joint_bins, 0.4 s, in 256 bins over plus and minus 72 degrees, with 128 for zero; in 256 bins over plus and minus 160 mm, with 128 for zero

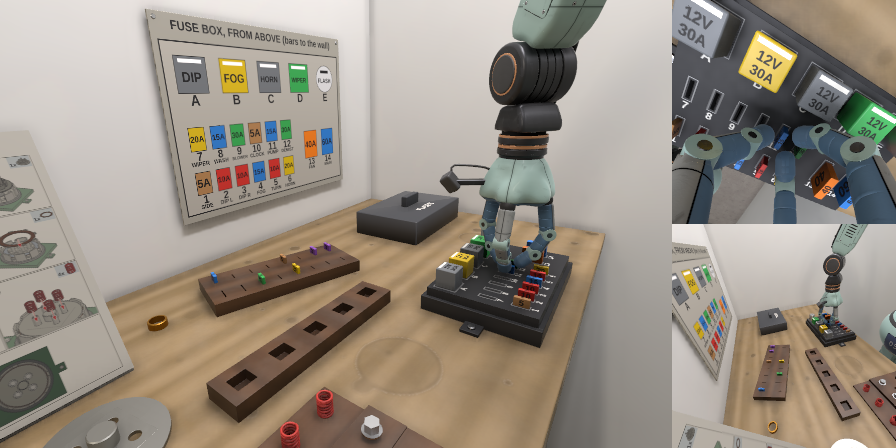R joints 42 16 131 12 27 49, 247 -242 55, 0 0 -100, -21 -98 0, 18, tips 0 -18 146, 14 9 146, -13 9 146. Torso joints 273. Base. Camera 241 308 282, 44 -84 -31, -89 -45 -4

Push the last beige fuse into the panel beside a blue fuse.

121 124 119 123 140 113 37 128 128 128 128 128 128 127 128 129 128 128 128 128
